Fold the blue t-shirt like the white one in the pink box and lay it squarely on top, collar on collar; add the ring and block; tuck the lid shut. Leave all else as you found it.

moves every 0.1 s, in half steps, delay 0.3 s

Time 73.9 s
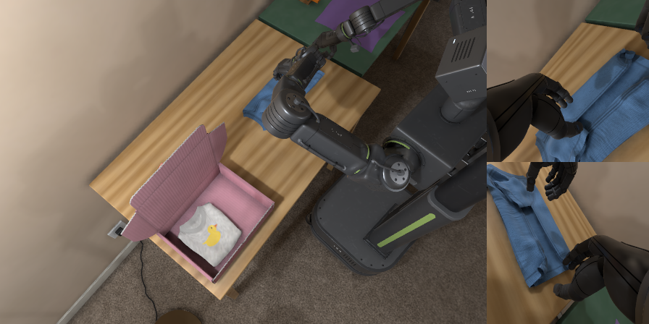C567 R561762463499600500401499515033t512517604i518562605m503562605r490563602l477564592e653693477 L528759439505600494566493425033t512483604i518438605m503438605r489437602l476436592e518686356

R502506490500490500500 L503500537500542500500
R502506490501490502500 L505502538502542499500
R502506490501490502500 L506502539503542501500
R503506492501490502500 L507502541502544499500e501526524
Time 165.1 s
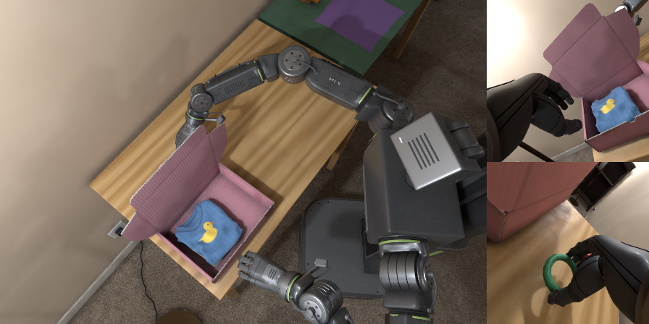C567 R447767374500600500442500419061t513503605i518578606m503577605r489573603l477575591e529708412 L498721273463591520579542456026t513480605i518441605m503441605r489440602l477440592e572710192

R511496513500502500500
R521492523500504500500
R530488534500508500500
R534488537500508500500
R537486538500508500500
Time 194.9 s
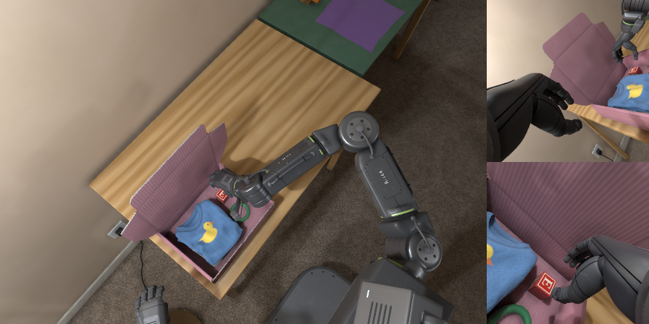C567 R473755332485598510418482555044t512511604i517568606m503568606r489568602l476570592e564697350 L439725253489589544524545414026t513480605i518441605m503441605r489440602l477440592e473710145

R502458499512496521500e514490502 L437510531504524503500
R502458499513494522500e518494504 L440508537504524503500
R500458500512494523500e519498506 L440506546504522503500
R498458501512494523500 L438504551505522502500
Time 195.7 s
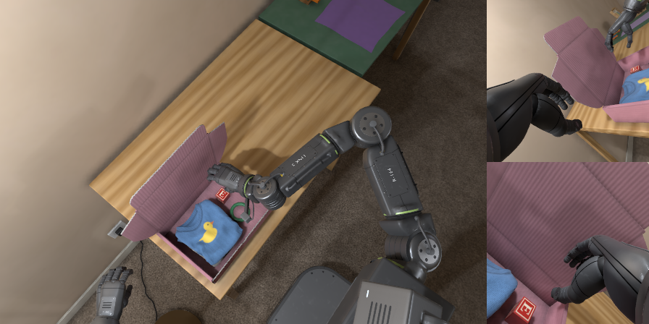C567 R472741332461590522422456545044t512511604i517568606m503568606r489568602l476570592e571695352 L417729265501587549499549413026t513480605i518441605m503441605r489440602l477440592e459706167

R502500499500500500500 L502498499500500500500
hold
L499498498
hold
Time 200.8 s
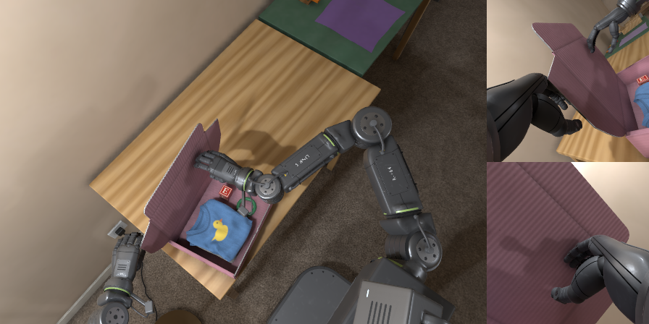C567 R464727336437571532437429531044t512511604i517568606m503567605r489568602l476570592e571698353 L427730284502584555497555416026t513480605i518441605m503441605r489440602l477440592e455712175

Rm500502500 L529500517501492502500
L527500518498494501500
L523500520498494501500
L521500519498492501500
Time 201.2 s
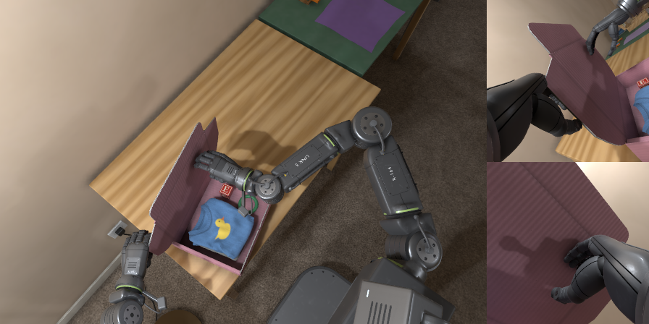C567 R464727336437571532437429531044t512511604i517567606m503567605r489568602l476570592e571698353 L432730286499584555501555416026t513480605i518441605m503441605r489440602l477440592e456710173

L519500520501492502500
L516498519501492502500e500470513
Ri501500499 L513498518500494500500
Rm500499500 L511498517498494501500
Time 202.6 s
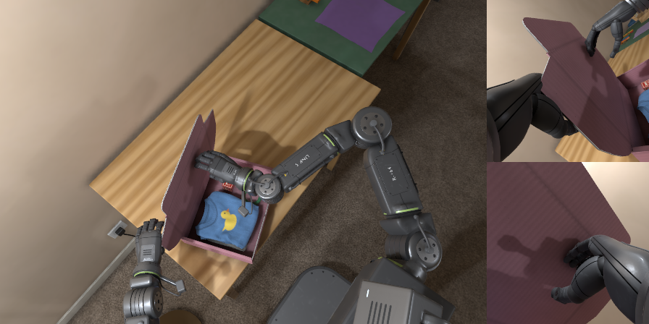C567 R464727336437571532436429531044t512511604i517567605m503568605r489568602l476570592e571698353 L437730293495584554508555417026t512480604i518441605m503441605r489440602l477440592e456701178

R527498518500490500500e543500510 L486496471491496500500
R530498521500488500500e547504510 L485498470490494498500
R531498522500486500500e550510511 L483498466488492499500
R530500525500486500500e552510510 L488498462487484497500
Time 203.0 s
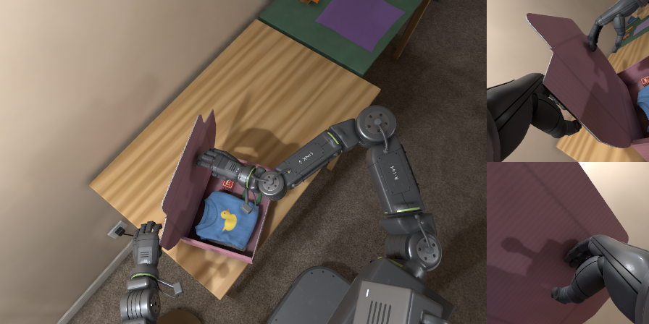C567 R467727339436571529435429528044t512511604i517568605m503568605r489568602l476570592e577698354 L434730289494586550510551414026t513480604i518441605m503441605r489440602l477440592e457701175

R530500525498486501500t500502500i500498500m500498500r500498500l500499500e548510507 L493498454487478497500
R529500526495490503500t500505500m500499500l500498500 L500498451487472497500
R528498529489494505500t500502500m500498500l500499500 L504496453487468497500e520470472
R525500532481498507500t500506500i500497500m500498500l500499500 L507496465494468492500e516476479
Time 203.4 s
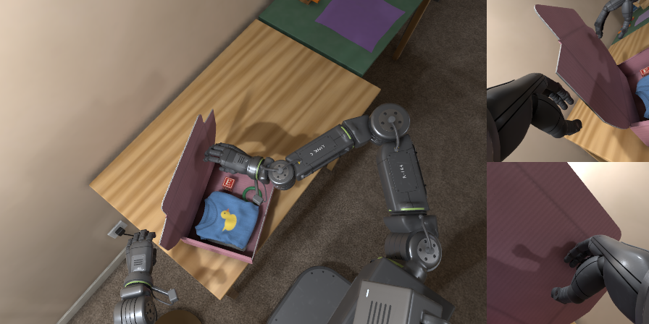C567 R472727343434571524433429523044t512511604i517568605m503568605r489568602l476570592e587700356 L432730284492589544516545412026t513480604i518441605m503441605r489440602l477440592e459698171

R524500535475504508500t500499500i500499500m500499500 L507498479503470487500
R522502536471506510500 L505498488512472483500
R521502538470508512500 L505500493517472480500
R522504540469508513500 L505500493520472477500
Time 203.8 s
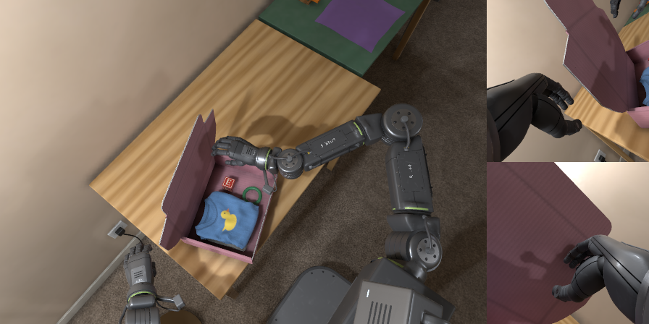C567 R477727349430570515435429529037t513516604i517565605m503565605r489566602l476568592e594703357 L432730275487592538537540416026t513480604i518441605m503441605r489440602l477440592e462695166

R521502543469508513500 L508500494521472476500t500502500i500498500m501498500r500498500l500497500
R520504544468508512500 L508498494524472477500
R518504545466508512500 L506500495524472477500t500503500i500498500m500497500r500498500l500497500
R513504545466508512500 L504500496524472477500t500503500i500497500m500497500r500497500l500497500
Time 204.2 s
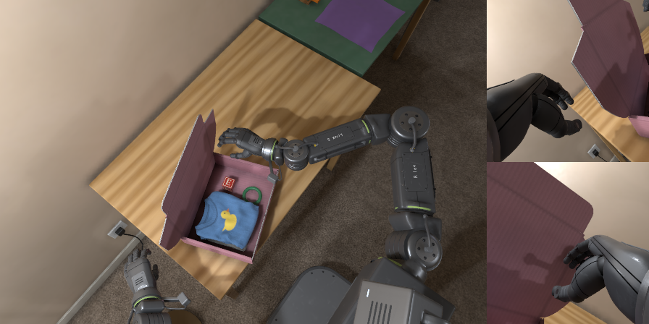C567 R480728355425566505442432545039t512513604i517565605m503565605r489566602l476568592e600708357 L433730275492588546556542429027t513481604i518441605m503441605r489440602l477439592e462698163

R512504543469508513500 L506500495521472476500
R510506542469508513500 L507498496521470476500t500504500i500496500m500496500r500496500l500496500
R507504541469508513500 L507498496522470478500m500497500
R503504537469508513500e498512501 L505500497522472478500
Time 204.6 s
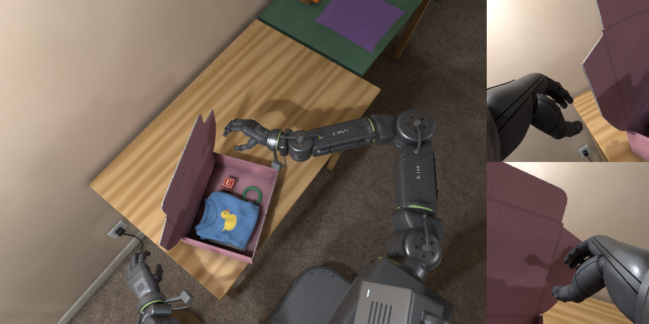C567 R482729363421561495450439561039t512513604i517565605m503565605r489566602l476568592e604712357 L434730274495582558573542446034t513484604i518437605m503437605r489437602l476435592e462703161

R500504536468508512500 L505500497522474478500
R495504531470508511500 L506500499522474478500
R494502528470508511500 L507498501521474479500e495502507
R492502524472508512500 L508500503519474479500
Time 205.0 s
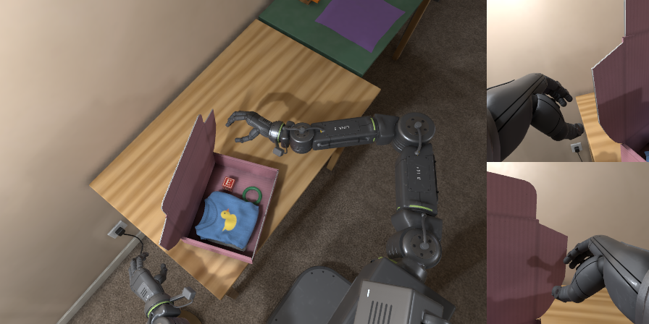C567 R483730370416553489457448573039t512513604i517565605m503565605r489566602l476568592e605715357 L434730274496575566586537464039t513487604i518435605m503434605r489434602l476432592e462705161

R491502522474508511500 L508500503519476479500
R487500518479506508500 L507500501518476482500
R483500515485504505500 L507500501518478482500
R477498512 L507498501516480483500
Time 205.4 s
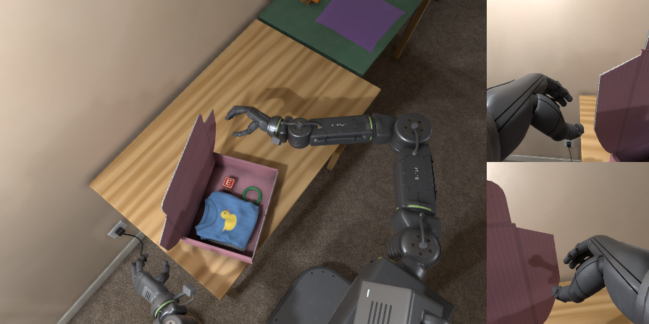C567 R481730375412545483464460584039t512513604i517565605m503565605r489566602l476568592e603717357 L435729275493566574594528483040t513487604i518434605m503434605r489434602l476432592e461706162

R475498512 L508498503515482486500
R471498510 L508498503513482487500
R470498508 L506500504513484487500
R470498506 L506500504512484487500
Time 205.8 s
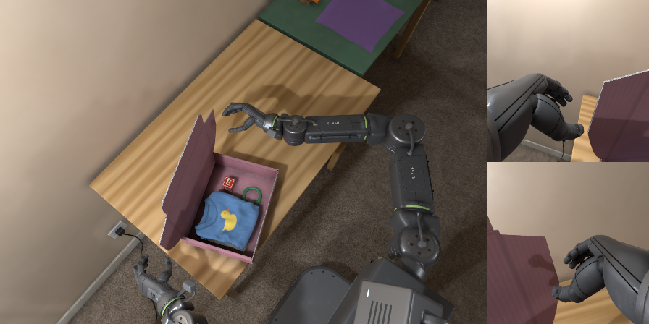C567 R478730378410540481466466588039t512513604i517565605m503565605r489566602l476568592e598718358 L436729275490559580598518499040t513487604i518434605m503434605r489434602l476432592e460707165

R474498506 L506498504511486490500
R484498504
hold
hold
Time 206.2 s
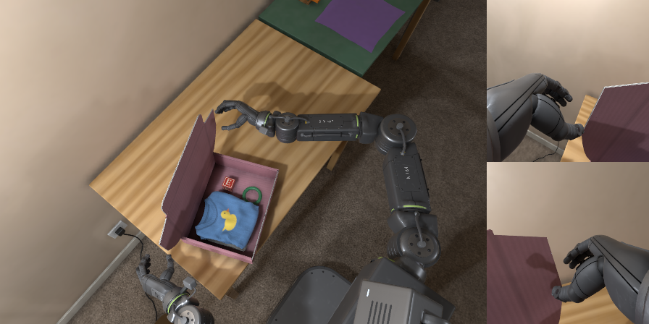C567 R472730380410540481466466588039t512513604i517565605m503565605r489566602l476568592e593718358 L437729276486553583599510510040t513487604i518434605m503434605r489434602l476432592e458707168

hold
hold
hold
L501500497
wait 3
R500498496e496498500 L503498505
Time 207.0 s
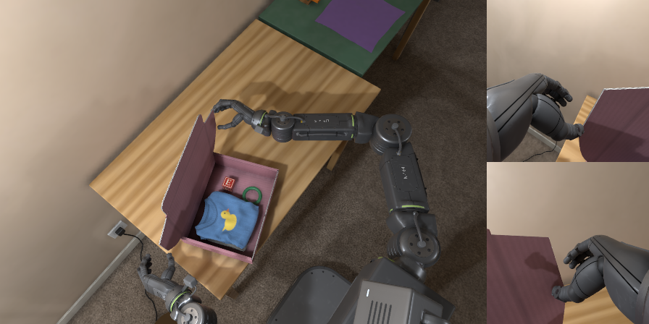C567 R471730380410540481467466588039t512513604i517565605m503565605r489566602l476568592e592718358 L437729276485552584599508513040t513487604i518434605m503434605r489434602l476432592e458707168

R499498494e496496500 L504498513
R497498490e496494500 L504498522
R498500487 L504500527e490486534
R497498486 L506498530e489486537
R497498486 L505498533
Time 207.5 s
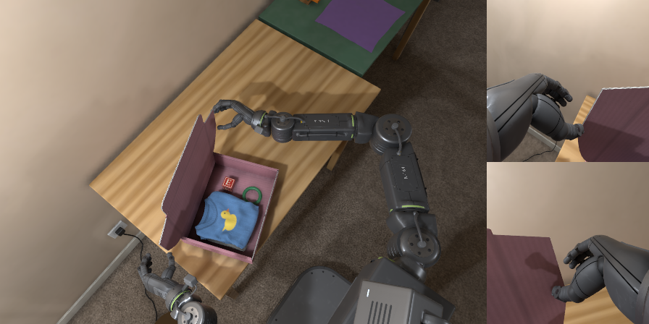C567 R470730379410540482467466588039t512513604i517565605m503565605r489566602l476568592e591717358 L438729278485552584599508513040t513487604i518434605m503434605r489434602l476432592e457707170

R497498486 L506498535
R496498484 L504498536
R497498486 L505498533
R496498487 L504500530
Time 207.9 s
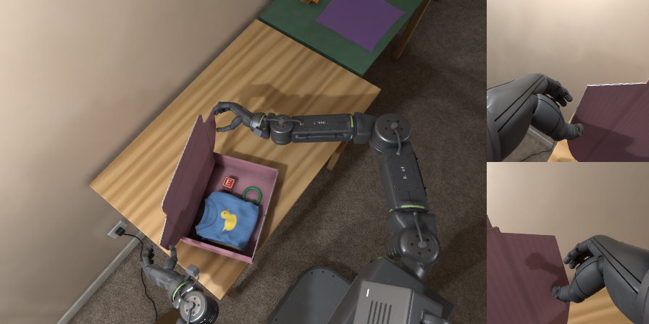C567 R469730377410540482467466588039t512513604i517565605m503565605r489566602l476568592e591717358 L438729285485552584599508513040t513487604i518434605m503434605r489434602l476432592e455705177

R496498488 L502500526
R498498487501502502500 L500500522
L497498513
R503500492500504500500 L496498504501500502500
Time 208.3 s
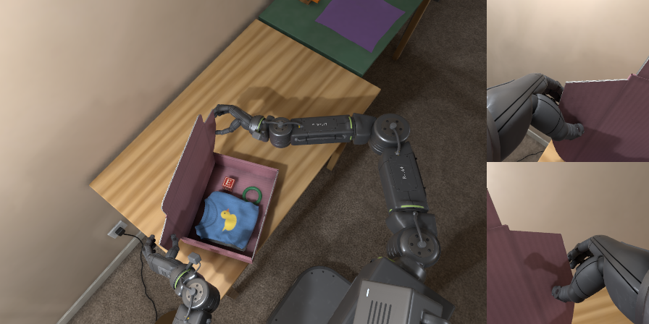C567 R469730375410540482467466588039t512513604i517565605m503565605r489566602l476568592e590717358 L439729290485552584599508513040t513487604i518434605m503434605r489434602l476432592e454704183

R505498493 L493498499
R505498493500504500500 L491500500500500504500
R505498493500506500500i501500500 L489500501500498504500
R507498492500506500500 L489500501500498504500
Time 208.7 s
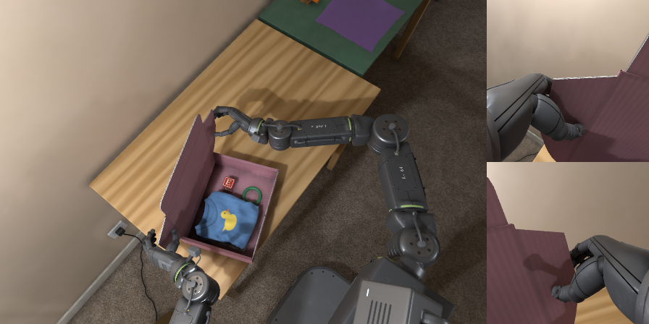C567 R468730374410540483468466589040t512513604i517566605m503565605r489566602l476568592e590718358 L438729293485552584599508513040t513487604i518434605m503434605r489434602l476432592e454705185

R506498490500506500500i501499500 L487500500500498504500
R506498490500506500500 L487500500501498506500t500499501
R506498490500508500500 L487500500
R506498490500508500500i500498500 L487500500501500506500
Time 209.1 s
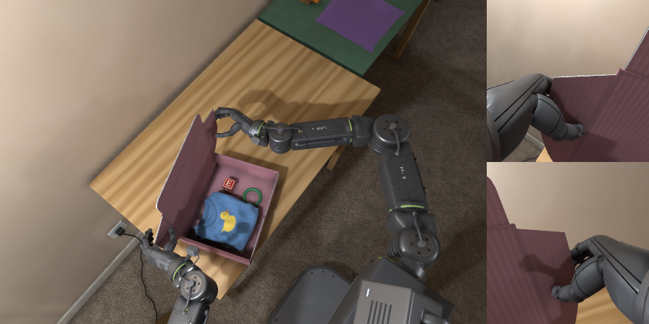C567 R469730373409540486471466590040t512513604i518567605m503565605r489566602l476568592e591718358 L436729293483551584599511513041t513488604i518434605m503434605r489434602l476432592e453705186

R507498487500508500500 L484500499501500506500e500500504
R507498487500508500500 L483500497501498506500e500498504
R507498487500508500500 L481500498501498506500
R508498489500508500500 L483502497501498506500t500498499
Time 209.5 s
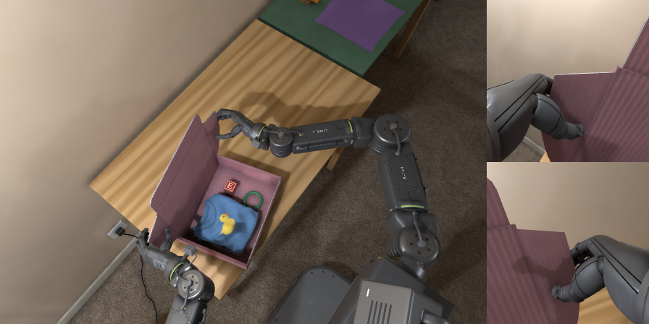C567 R470730372409540490476467591040t512513604i518566605m503565605r489566602l476568592e591719358 L433729293481551584598514514041t513488605i518434605m503434605r489434602l476432592e453706186

R508500489500508500500 L481502498502498508500
R507500487500508500500 L481500498502498508500t499497499
R505498488500508500500 L481500498502498508500
R507498487499508498500i499499500 L482500500501498506500
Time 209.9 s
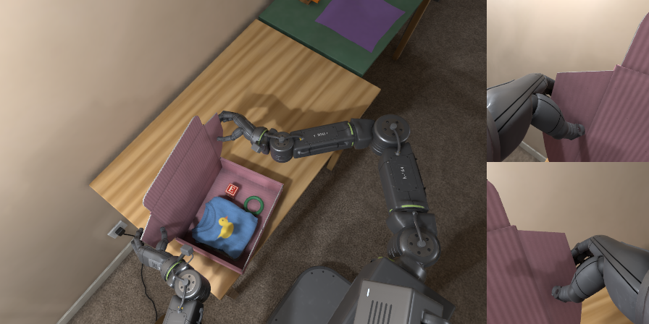C567 R472730370409540496481467592039t512513604i518565605m503565605r489566602l476568592e591719358 L429730293478549584597519515041t513488605i518434605m503434605r489434602l476432592e453706186

R507498487499510498500 L482500500501498506500
R507498487500510500500 L482500500501498506500
R505498488500508500500 L483500497504498507500
R505498488500508500500 L484500499504498507500
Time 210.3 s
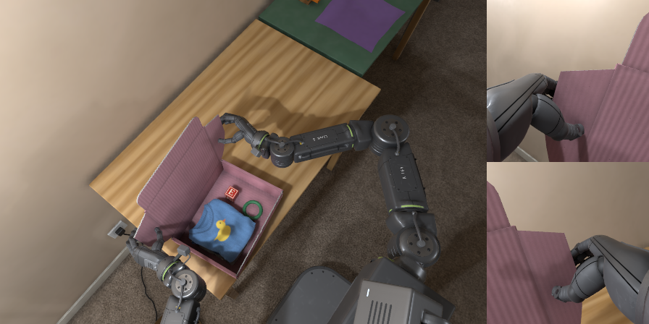C567 R473730368409541500485467593039t512513604i517565605m503565605r489566602l476568592e590719358 L426730293475548584596522516040t513487604i518434605m503434605r489434602l476432592e453707186

R505498488500508500500i501500500e491494500 L484500499504498507500
R505498488500508500500 L483500502501498506500
R504500491500508500500 L485500501501498506500
R504498491500508500500 L486500503
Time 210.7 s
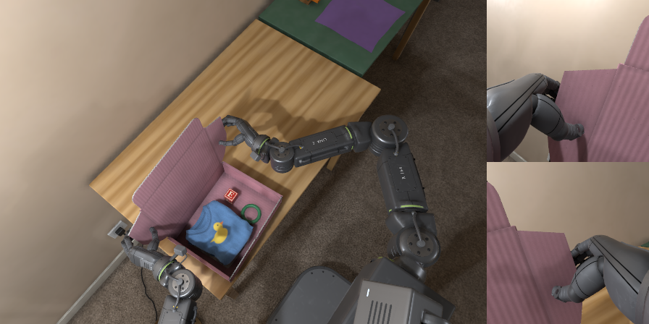C567 R474730366409541505491467594039t512513604i517565605m503565605r489566602l476568592e589719358 L422730294472545585595526518040t513487604i518434605m503434605r489434602l476432592e453708186

R504498491500506500500 L487500502503500505500
R504498491500506500500 L487500502503500505500
R504500491500506500500i500501500 L489500501503498505500
R504498491500506500500 L489500501e498516505
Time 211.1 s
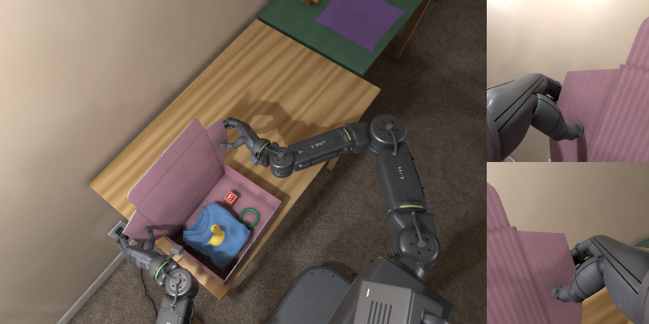C567 R475730365409541509495467594039t512513604i518565605m503565605r489566602l476568592e588718358 L420730294470544585594529519040t513487604i518434605m503434605r489434602l476432592e453709187

R503498492 L492500502502498504500
R503498492500504500500 L492500502
hold
hold
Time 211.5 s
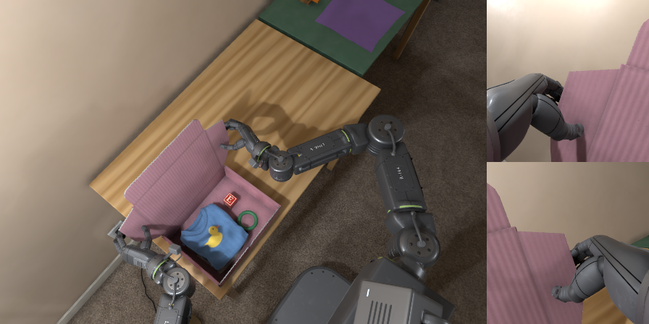C567 R475730364410541513498468595040t512513604i518566605m503565605r489566602l476568592e587719358 L417730295468542585593531520040t513487604i518434605m503434605r489434602l476432592e453711188

Ri500499500
Lt499499501
hold
L503498496
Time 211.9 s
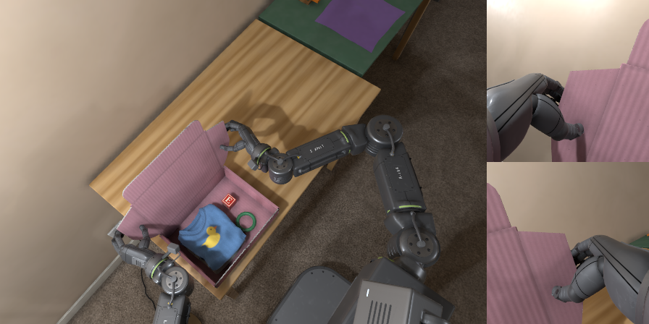C567 R475730363410541514500468595040t512513604i518566605m503565605r489566602l476568592e586719358 L417730295467541585593532520039t512486605i518434605m503434605r489434602l476432592e452712188

R508500494 L511498490
R514500488 L518498482
R519498484 L524500477
R519498484 L524500477t500500499
R517498485 L523500479t501501499
R517500485 L522498482
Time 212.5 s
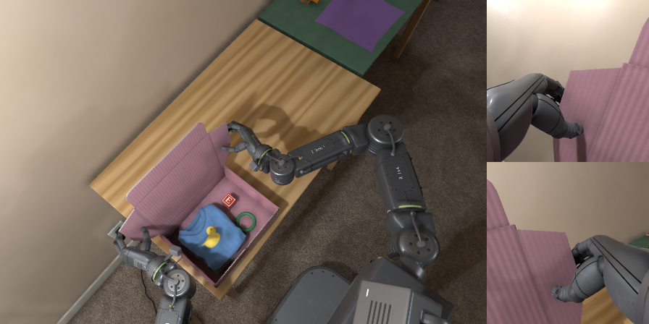C567 R477730362410541514500468595039t512513604i518565605m503565605r489566602l476568592e588719358 L419730292467541585593532520039t512486605i518434605m503434605r489434602l476432592e453712186

R516500487 L520498486
R514500488 L518498487t500501500
R513498489 L514500488
R511498490 L513500489
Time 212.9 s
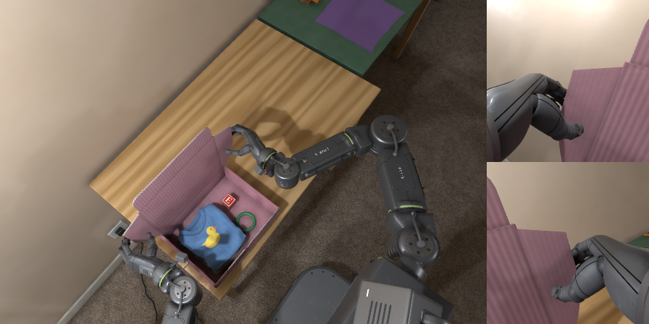C567 R480730360410541514500468595040t512513604i518565605m503565605r489566602l476568592e590719358 L423730289467541585593532520039t513486604i518434605m503434605r489434602l476432592e453713182

R511498490 L512500492
R509500491e500492500 L513498494
R508498489499498498500e503490501 L513498494500502500500
R508498489 L513498494499504498500e502492495
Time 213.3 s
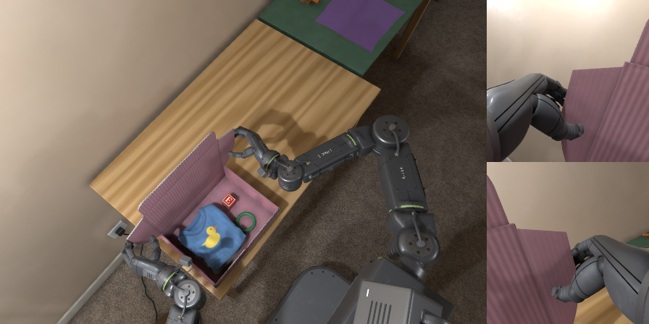C567 R482730358410541514500468595040t512513604i518566605m503565605r489566602l476568592e591720358 L425731287467541585593532520040t513487604i518434605m503434605r489434602l476432592e454713181

R507498487499496498500 L513498496i500501500
R507496487497496499500 L513496496499506498500
R507498487497494499500 L514498497499506498500
R506498486497494499500 L514498497499506498500i500502500
